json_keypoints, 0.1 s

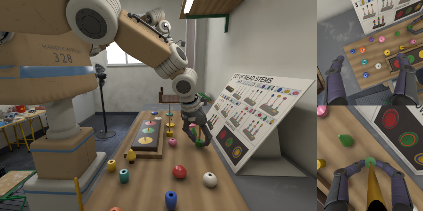R 575 -88 39, 26 26 -93, 70 -71 0, 21, tips 0 -18 145, 0 19 146. L 518 217 268, 34 -12 -93, -34 -94 0, 126, tips 0 75 146, 0 -74 147. Base. Camera 465 -577 300, -6 97 -25, 100 6 -2
{"right": {"points": [544.3, -118.4, 150.8, 560.6, -73.0, 39.1, 589.4, -102.1, 38.9], "thumb": [0.0, -18.5, 145.3], "index": [0.0, 19.0, 145.6]}, "left": {"points": [478.1, 232.0, 380.0, 493.4, 148.8, 267.8, 543.6, 286.1, 268.1], "thumb": [0.0, 74.5, 146.0], "index": [0.0, -74.1, 146.5]}, "base": [0.0, 0.0, 0.000]}

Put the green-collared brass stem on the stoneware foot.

{"right": {"points": [536.2, -115.7, 166.2, 557.3, -75.5, 54.4, 575.7, -93.8, 54.3], "thumb": [0.0, -0.1, 137.4], "index": [0.0, -8.0, 133.7]}, "left": {"points": [478.3, 232.0, 380.0, 493.6, 148.9, 267.8, 543.7, 286.1, 268.0]}, "base": [0.1, 0.1, 0.000]}
